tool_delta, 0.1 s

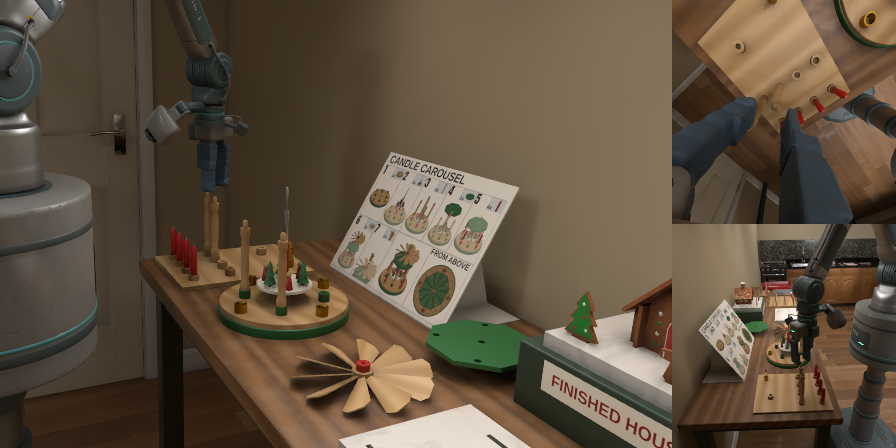R -263 304 1447, 0 100 1, -42 1 -91, 33. Base. Camera 481, 1 25 97, 100 -5 0

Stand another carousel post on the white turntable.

R502501499 B500500500
